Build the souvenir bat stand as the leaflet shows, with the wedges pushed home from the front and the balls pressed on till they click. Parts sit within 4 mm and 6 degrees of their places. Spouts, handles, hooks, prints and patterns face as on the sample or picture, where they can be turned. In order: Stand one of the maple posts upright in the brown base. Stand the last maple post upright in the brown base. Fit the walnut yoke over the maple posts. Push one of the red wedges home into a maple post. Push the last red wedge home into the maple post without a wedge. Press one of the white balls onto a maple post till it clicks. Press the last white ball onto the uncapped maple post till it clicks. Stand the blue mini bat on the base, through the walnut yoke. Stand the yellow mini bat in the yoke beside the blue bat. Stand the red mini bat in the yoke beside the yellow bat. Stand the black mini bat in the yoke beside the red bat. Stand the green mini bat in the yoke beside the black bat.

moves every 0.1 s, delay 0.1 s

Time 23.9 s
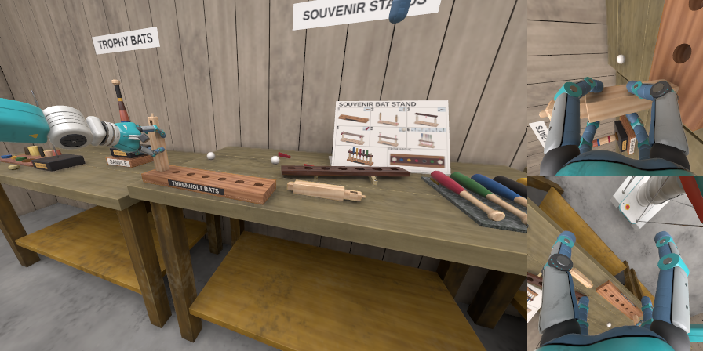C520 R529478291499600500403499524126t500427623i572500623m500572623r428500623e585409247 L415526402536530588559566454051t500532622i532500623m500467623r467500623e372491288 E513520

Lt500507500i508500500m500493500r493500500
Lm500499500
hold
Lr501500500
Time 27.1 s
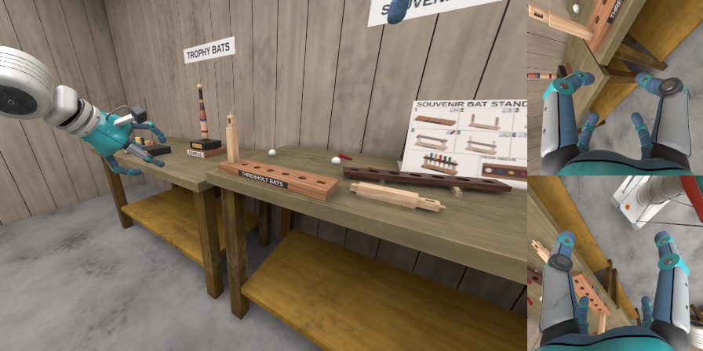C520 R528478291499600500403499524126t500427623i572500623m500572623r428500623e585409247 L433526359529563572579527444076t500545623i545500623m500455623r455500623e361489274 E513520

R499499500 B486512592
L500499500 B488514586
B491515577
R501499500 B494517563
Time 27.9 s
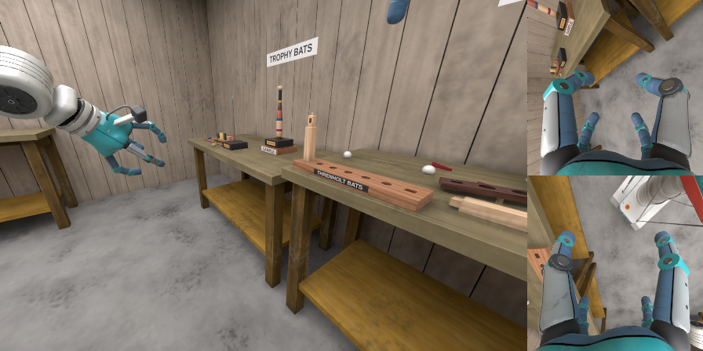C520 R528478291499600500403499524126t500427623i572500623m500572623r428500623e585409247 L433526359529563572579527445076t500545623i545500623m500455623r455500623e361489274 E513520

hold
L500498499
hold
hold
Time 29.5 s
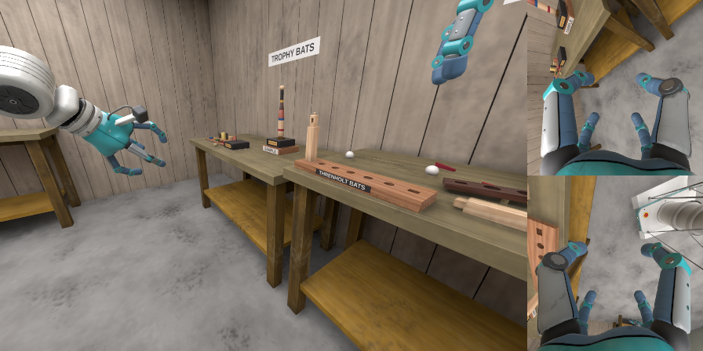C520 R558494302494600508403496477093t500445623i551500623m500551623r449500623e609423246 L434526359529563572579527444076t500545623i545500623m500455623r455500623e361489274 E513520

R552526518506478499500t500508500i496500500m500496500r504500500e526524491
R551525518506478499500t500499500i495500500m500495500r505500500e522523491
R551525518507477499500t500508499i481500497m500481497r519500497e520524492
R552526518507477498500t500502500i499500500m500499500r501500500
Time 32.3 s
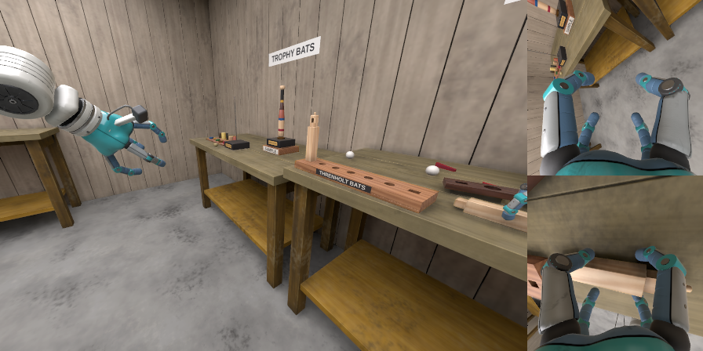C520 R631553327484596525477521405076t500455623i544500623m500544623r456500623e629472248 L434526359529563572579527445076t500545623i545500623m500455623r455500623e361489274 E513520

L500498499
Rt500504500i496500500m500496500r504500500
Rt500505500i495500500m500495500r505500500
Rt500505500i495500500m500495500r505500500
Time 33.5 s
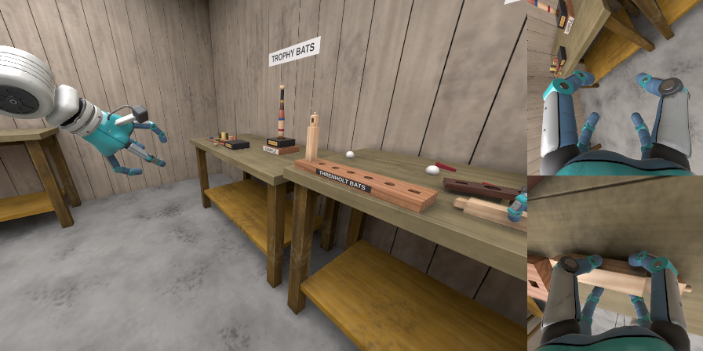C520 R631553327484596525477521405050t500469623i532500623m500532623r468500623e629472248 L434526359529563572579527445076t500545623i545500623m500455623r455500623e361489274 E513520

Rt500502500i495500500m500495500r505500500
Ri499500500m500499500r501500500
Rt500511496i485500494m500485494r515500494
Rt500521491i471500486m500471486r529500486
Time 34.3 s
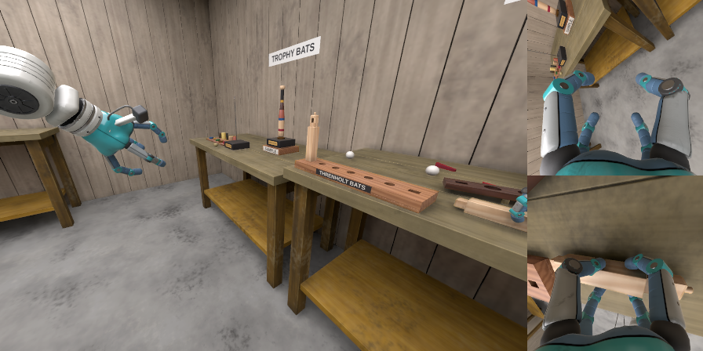C520 R631553327484596525477521405041t500473622i527500622m500528622r473500622e629472248 L434526359529563572579527445076t500545623i545500623m500455623r455500623e361489274 E513520

hold
R499489499
R499477499500499499500
R497462501502497496500
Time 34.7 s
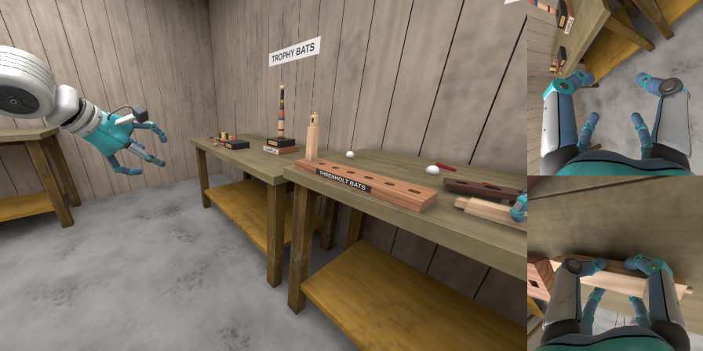C520 R631550327484596525478521405041t500473622i527500622m500528622r473500622e629469248 L434526359529563572579527445076t500545623i545500623m500455623r455500623e361489274 E513520

R492453504504493492500
R487460508505487484500
R482473511506482477500
R479479513506480474500
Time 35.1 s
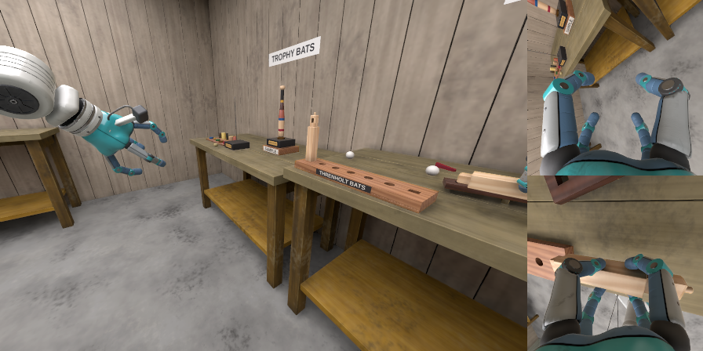C520 R628535330495596528492528404041t500473622i527500622m500528622r473500622e629460246 L434526359529563572579527445076t500545623i545500623m500455623r455500623e361489274 E513520

R480480513505480473500
R480481513503480473500
R480481514501481472500
R479483514499482471500
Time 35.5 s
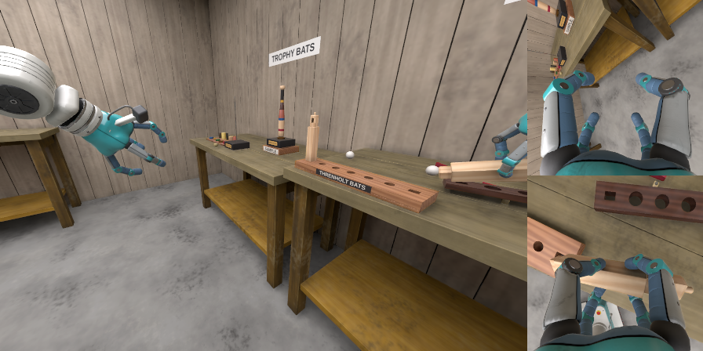C520 R620527336522590538533529410041t500473622i527500622m500528622r473500622e623450250 L434526359529563572579527445076t500545623i545500623m500455623r455500623e361489274 E513520

R479484514498482471500
R479485515497483470500e469490524
R479486515496485470500e464492526
R478487516494486470500e461495526
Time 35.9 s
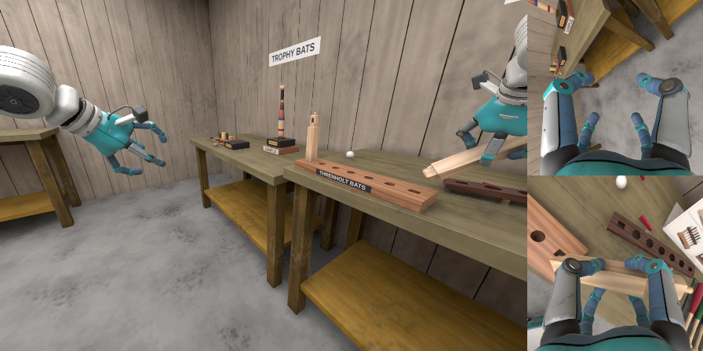C520 R611519344551573546567500425041t500473622i527500622m500528622r473500622e608444263 L434526359529563572579527445076t500545623i545500623m500455623r455500623e361489274 E513520

R477489517493487470500e458500526
R477491517492488469500
R477492517491490469500e460514523
R478494516490492471500e465520520
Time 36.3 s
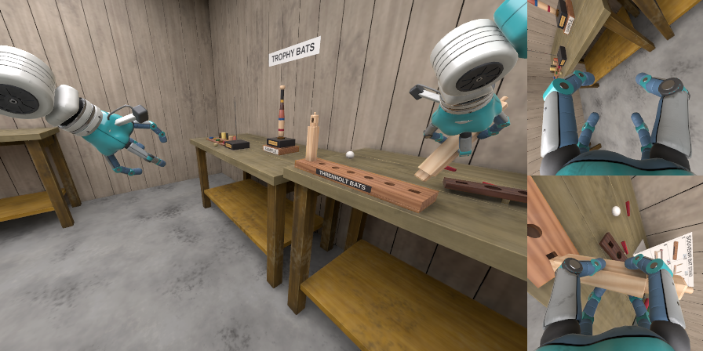C520 R603515351569553550571465440041t500473622i527500622m500528622r473500622e594445271 L434526359529563572579527445076t500545623i545500623m500455623r455500623e361489274 E513520

R481499513491494475500e470522516
R488506508494496484500e481522512
R495512503498499493500e495522507
R500508500500500498500
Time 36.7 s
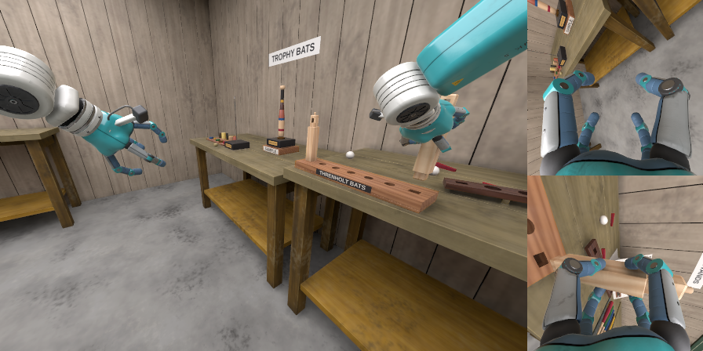C520 R595515357579532552558434453041t500473622i527500622m500528622r473500622e581454278 L434526359529563572579527445076t500545623i545500623m500455623r455500623e361489274 E513520

R500502499
hold
hold
hold
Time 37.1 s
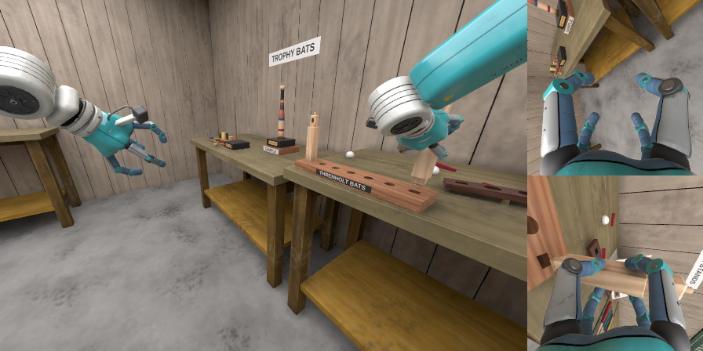C520 R595518357580531552557433453041t500473622i527500622m500528622r473500622e581457279 L434526359529563572579527445076t500545623i545500623m500455623r455500623e361489274 E513520

R499501499
R499503500
R499504500500499499500
R499503500
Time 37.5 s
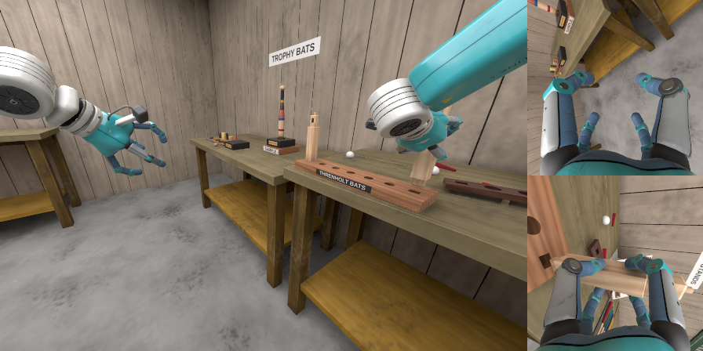C520 R594519358580531552557433453041t500473622i527500622m500528622r473500622e581458279 L434526359529563572579527445076t500545623i545500623m500455623r455500623e361489274 E513520

R499504499
R499504499
R499504499
R499504500
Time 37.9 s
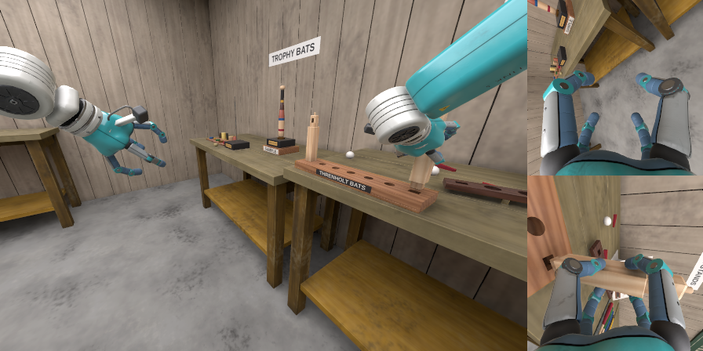C520 R594521358579530553557432453041t500473622i527500622m500528622r473500622e581460280 L434526359529563572579527445076t500545623i545500623m500455623r455500623e361489274 E513520

R499504500
R499504499
R499504499
R500504499
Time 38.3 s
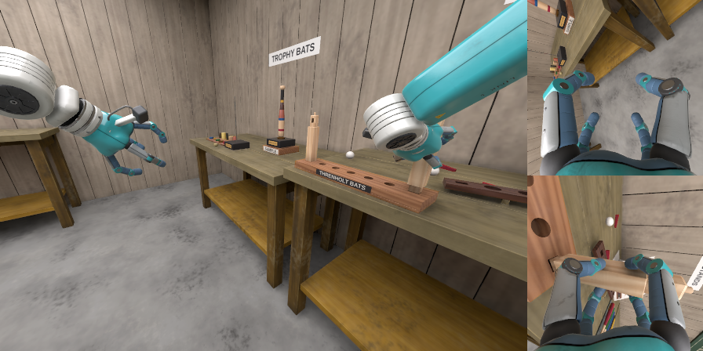C520 R594524358579531552557432453041t500473622i527500622m500528622r473500622e580462280 L434526359529563572579527445076t500545623i545500623m500455623r455500623e361489274 E513520

R500506499
R500508499499499501500
R500509499
R501510499499500501500
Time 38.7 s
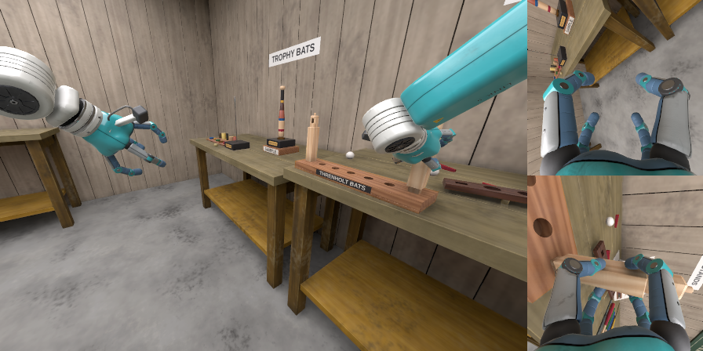C520 R594525358579530553557432453041t500473622i527500622m500528622r473500622e580463281 L434526359529563572579527445076t500545623i545500623m500455623r455500623e362489274 E513520

R500512499
R500513499
R500514499
R500515500
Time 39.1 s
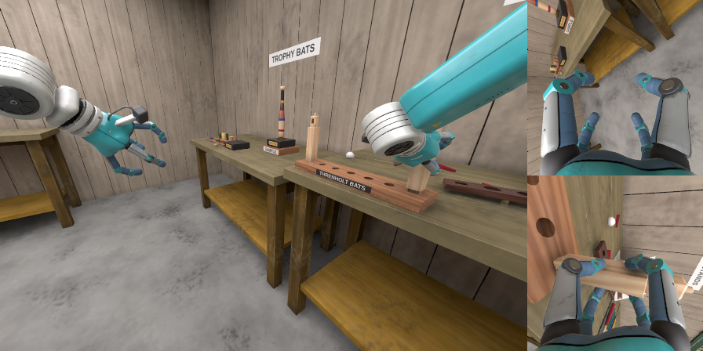C520 R594526358580530553556432453041t500474622i527500622m500528622r473500622e580465281 L434526359529563572579527445076t500545623i545500623m500455623r455500623e362489275 E513520

R500515500
R500515499
R501514499
R501514499
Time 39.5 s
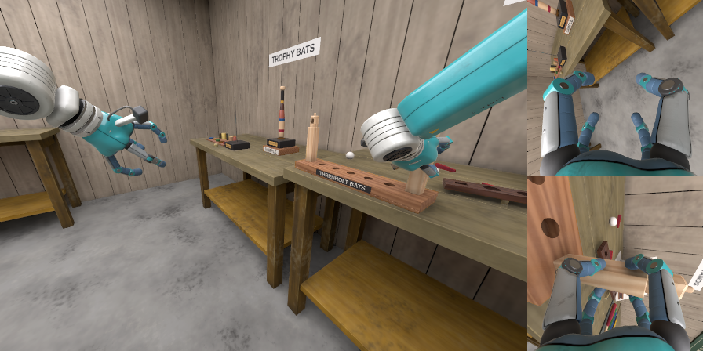C520 R594528358580530553556432453041t500474622i527500622m500528622r473500622e579466281 L434526359529563572579527445076t500545623i545500623m500455623r455500623e362489275 E513520

hold
R501514499
hold
Rt500522489i468500483m500468483r532500483
R501511499t500511496i484500494m500484494r516500494
R501507499499500501500t500499500i500500501m500500501r500500501
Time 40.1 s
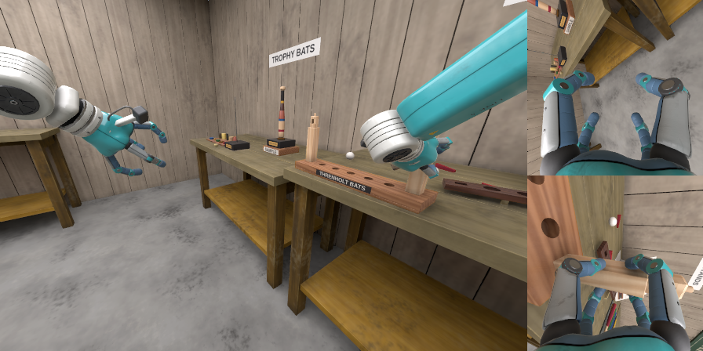C520 R594528359580529553556432453041t500473622i527500622m500528622r473500622e579467282 L434526359529563572579527445076t500545623i545500623m500455623r455500623e362489275 E513520

R501502499500500500500t500498500i502500500m500502500r498500500
R501497499t500497500i502500500m500502500r497500500
R501496499500500500500t500497500i503500500m500503500r497500500
Rt500490500i510500500m500510500r490500500
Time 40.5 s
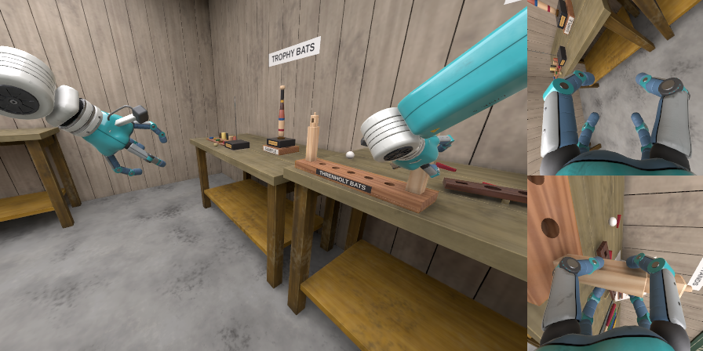C520 R594528358580529553556432453047t500470622i530500623m500530623r470500622e579465281 L434526359529563572579527445076t500545623i545500623m500455623r455500623e361489274 E513520

Rt500483500i518500500m500517500r483500500
Ri515500500m500514500r486500500
Rt500493500i508500500m500507500r492500500
Ri502500500r498500500
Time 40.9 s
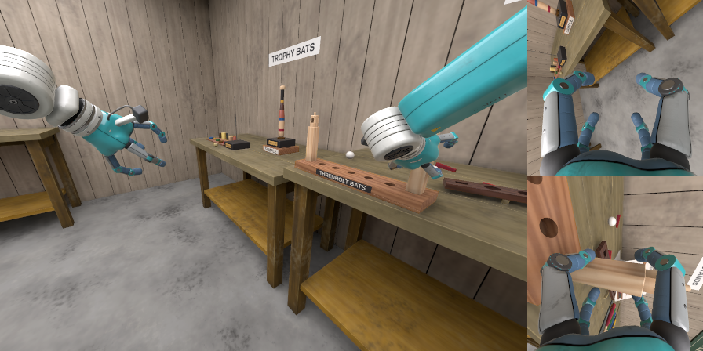C520 R594527358580529553556432453076t500455622i544500623m500544623r456500623e579465281 L434526359529563572579527445076t500545623i545500623m500455623r455500623e361489274 E513520

hold
hold
hold
R493498494 L500499499
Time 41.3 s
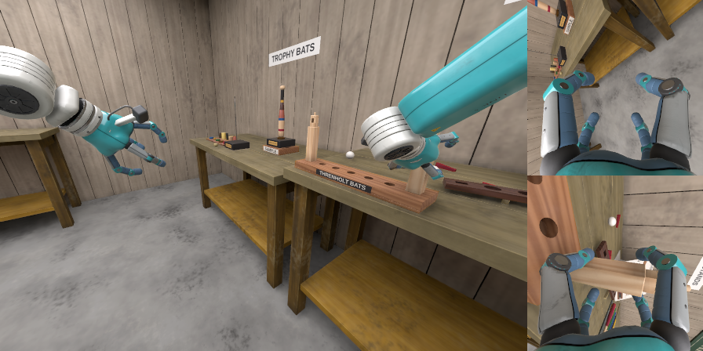C520 R594527358580529553556432453077t500455623i545500623m500545623r455500623e579465281 L434526359529563572579527445076t500545623i545500623m500455623r455500623e361489274 E513520

R485498487
R480498475501501504500
R482499462501503510500
R499498454501505518500
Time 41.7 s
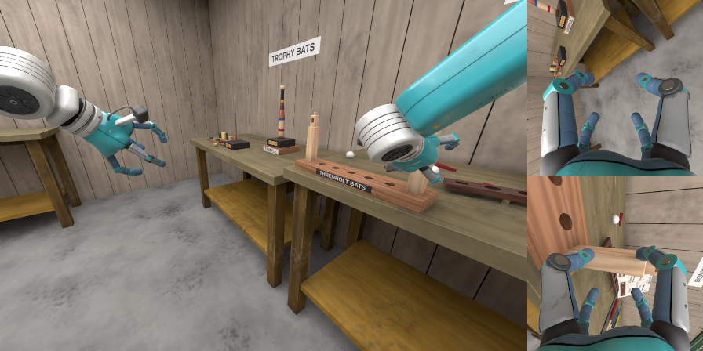C520 R587528348578534552560436451077t500455623i545500623m500545623r455500623e581460280 L434526359529563572579527444076t500545623i545500623m500455623r455500623e361489274 E513520

R519497453501507524500
R535497457501509527500
R543498462501511527500
R547497469500512526500
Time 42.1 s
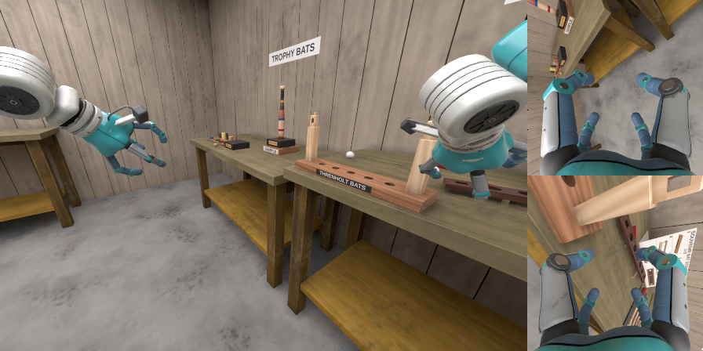C520 R599527329566561544573463442077t500455623i545500623m500545623r455500623e605449267 L434526359529563572579527444076t500545623i545500623m500455623r455500623e361489274 E513520

R550497473499513525500
R551498475498513524500e544494451
R547498478498512522500
R535497484499509516500
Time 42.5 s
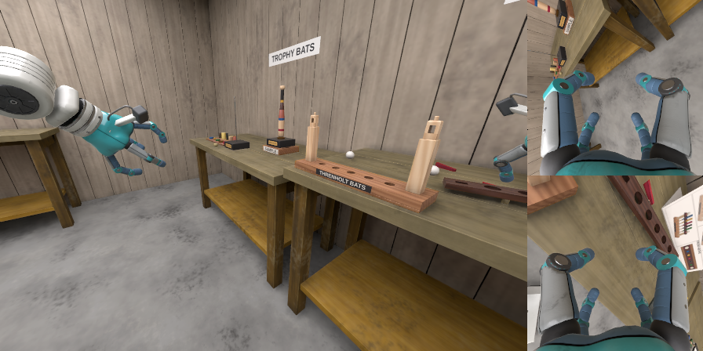C520 R620527318547583531569488429077t500455623i545500623m500545623r455500623e625446246 L434526359529563572579527444076t500545623i545500623m500455623r455500623e361489274 E513520

R523498489499507510500
R511498495
R503498498499501501500
R500499499
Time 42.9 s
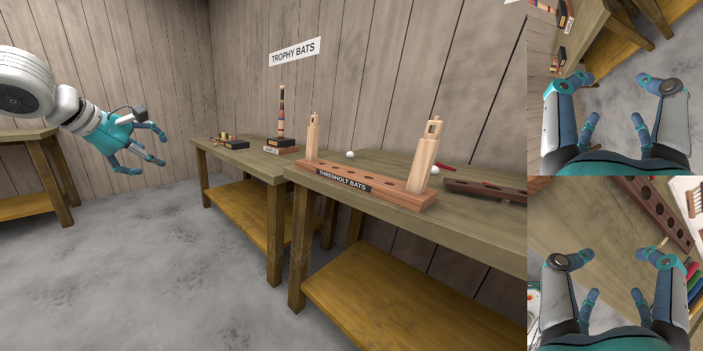C520 R626527315541587527565493425077t500455623i545500623m500545623r455500623e629447240 L434526359529563572579527445076t500545623i545500623m500455623r455500623e361489274 E513520

hold
hold
B506500498
B515500496
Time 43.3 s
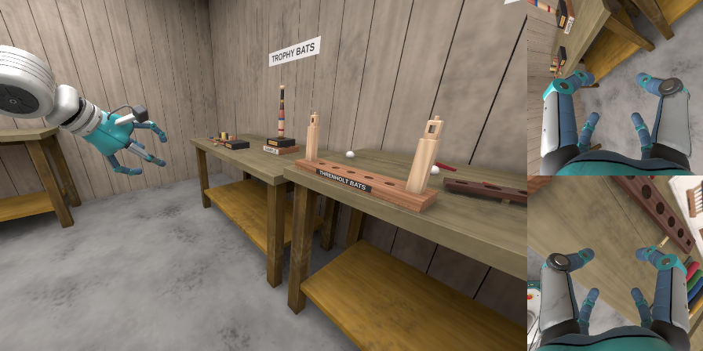C520 R626527315541587527565493425077t500455623i545500623m500545623r455500623e629447240 L434526359529563572579527445076t500545623i545500623m500455623r455500623e361489274 E513520

B525500491
B535499487
B544499484
B552498485
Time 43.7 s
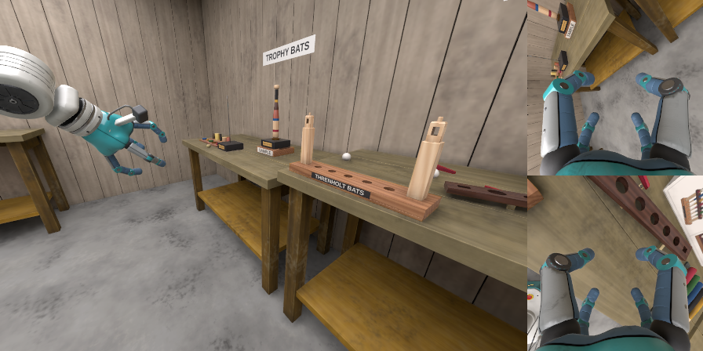C520 R626527315541587527565493425077t500455623i545500623m500545623r455500623e629447241 L434526359529563572579527445076t500545623i545500623m500455623r455500623e361489275 E513520

B559498484
B563497484
B566497484
B567497488
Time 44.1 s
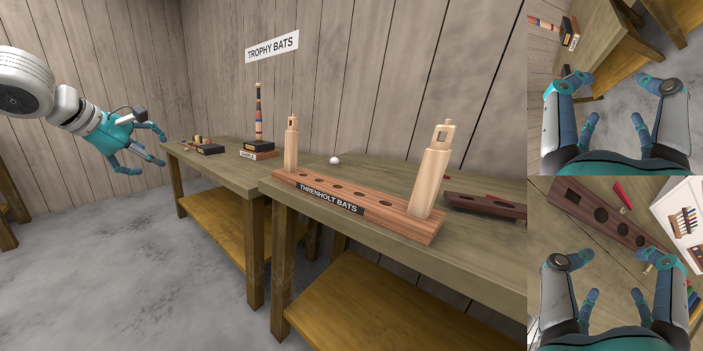C520 R626527315541587527565493425077t500455623i545500623m500545623r455500623e628447238 L434526359529563572579527444076t500545623i545500623m500455623r455500623e360489269 E513520

B565496490
B561496490
B557496496
B551496501
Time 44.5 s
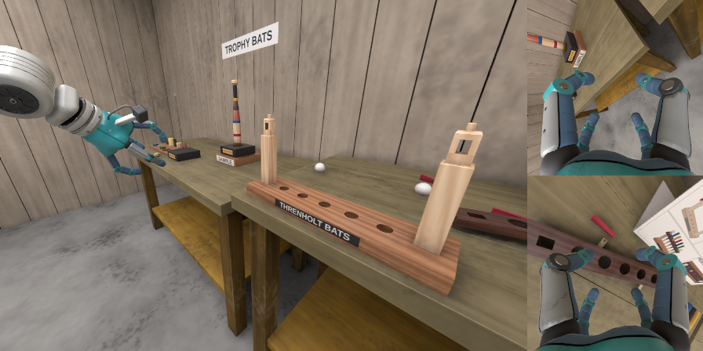C520 R626527315541587527565493425077t500455623i545500623m500545623r455500623e628447238 L434526359529563572579527444076t500545623i545500623m500455623r455500623e360489270 E513520

B543495506
B534495512
B523495516
B512495518
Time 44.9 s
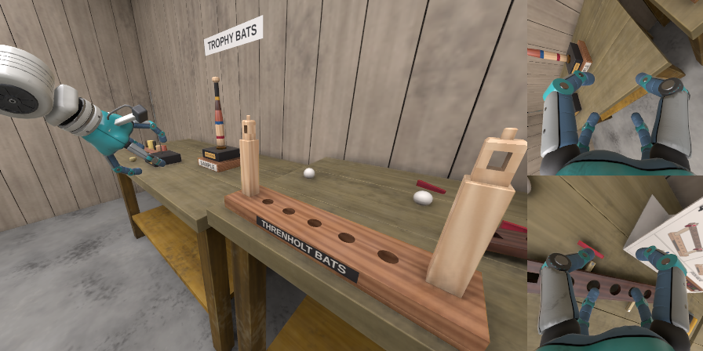C520 R626527315541587527565493425077t500455623i545500623m500545623r455500623e628447239 L434526359529563572579527444076t500545623i545500623m500455623r455500623e361489272 E513520

hold
hold
hold
hold
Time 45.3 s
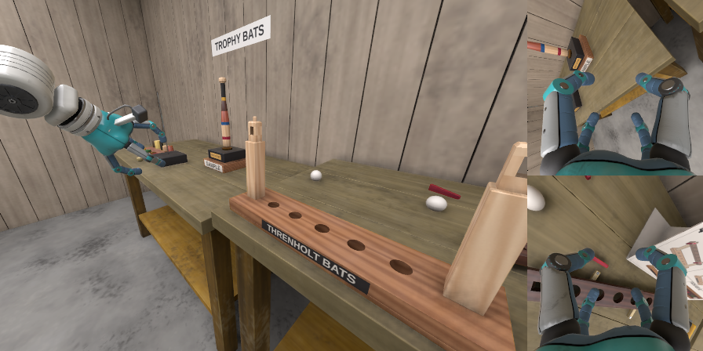C520 R626527315541587527565493425077t500455623i545500623m500545623r455500623e629447240 L434526359529563572579527445076t500545623i545500623m500455623r455500623e361489274 E513520

hold
hold
hold
hold
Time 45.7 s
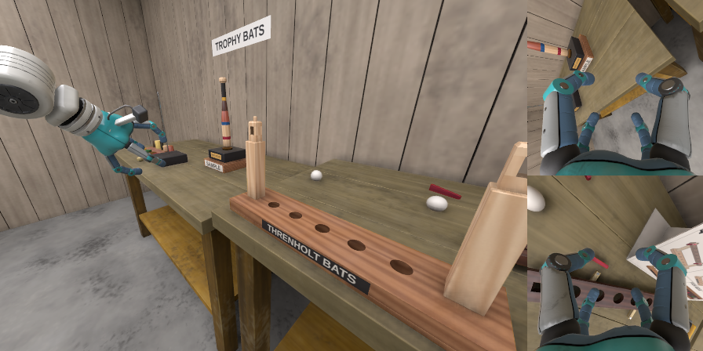C520 R626527315541587527565493425077t500455623i545500623m500545623r455500623e629447240 L434526359529563572579527445076t500545623i545500623m500455623r455500623e361489274 E513520

hold
R502500494499502503500t500492500i508500500m500508500r492500500 B500500500
R505501486498506508500t500484500i517500500m500517500r483500500
R510504476497511514500t500484500i517500500m500517500r483500500
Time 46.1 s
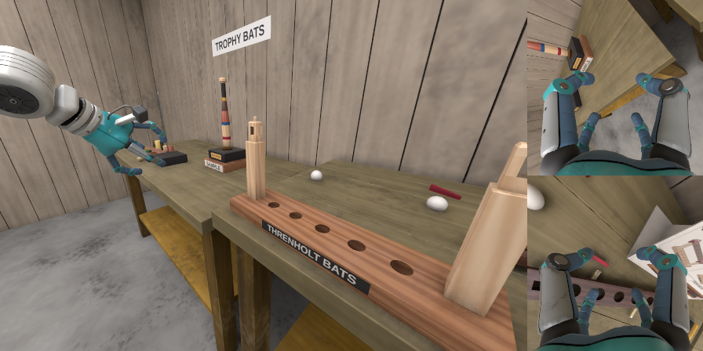C520 R627528312537590524562495422090t500448623i551500623m500551623r449500623e630447238 L434526359529563572579527444076t500545623i545500623m500455623r455500623e361489274 E513520

R512506467495515519500t500489500
R514507462493517521500r495500500
R514509462492518521500
R513516467492516518500
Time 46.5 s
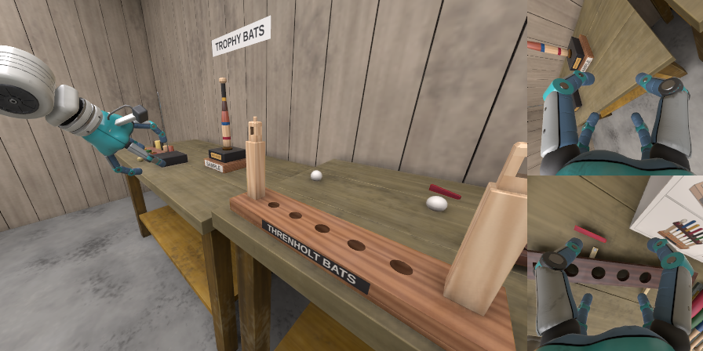C520 R632531298516598510544502410112t500437623i562500623m500562623r437500623e635449229 L434526359529563572579527444076t500545623i545500623m500455623r455500623e361489274 E513520

R510522474492513514500
R506522485495507507500
R502517495
R500509499500500500500
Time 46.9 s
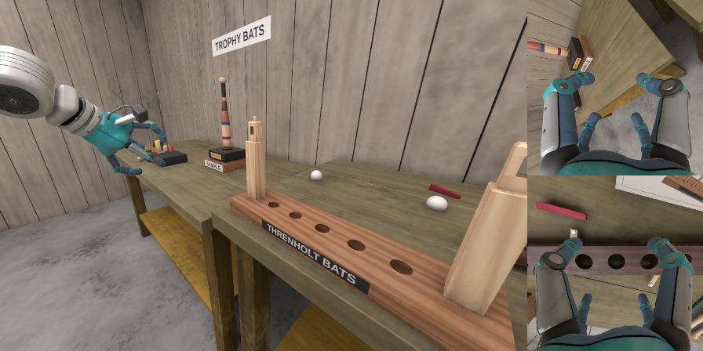C520 R635541289500600500530500404112t500437623i563500623m500562623r437500623e638454224 L434526359529563572579527444076t500545623i545500623m500455623r455500623e361489274 E513520

hold
hold
hold
R499503500
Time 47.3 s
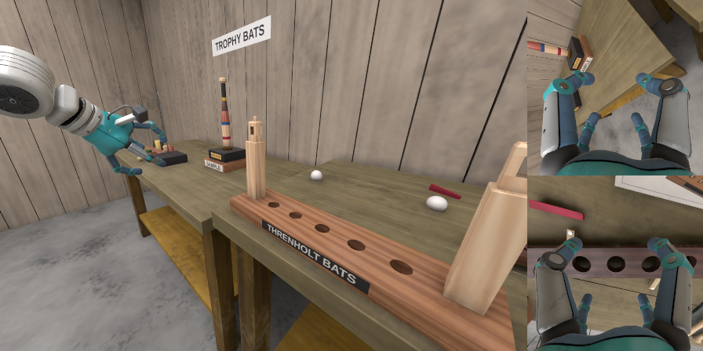C520 R635542289500600500529500404112t500437623i563500623m500562623r437500623e638455224 L434526359529563572579527445076t500545623i545500623m500455623r455500623e361489274 E513520

R500508500499500499500
R501515500e498503509
R500518500
R500514500500499500500
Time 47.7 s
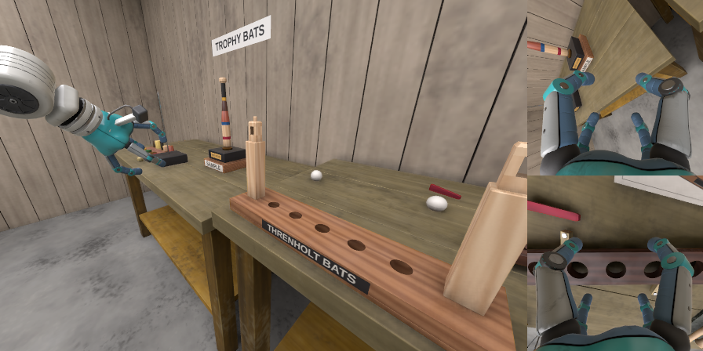C520 R635547289501600499530499404112t500437623i563500623m500562623r437500623e637456227 L434526359529563572579527445076t500545623i545500623m500455623r455500623e361489274 E513520

R500509499
R500504499
hold
hold
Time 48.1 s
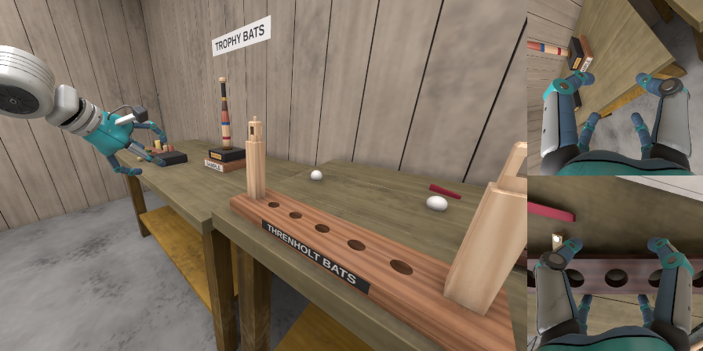C520 R635551289501600499530499405112t500437623i563500623m500562623r437500623e637458229 L434526359529563572579527445076t500545623i545500623m500455623r455500623e361489274 E513520

hold
Rt500507500i495500500m500495500r505500500
hold
Ri495500500m500495500r505500500
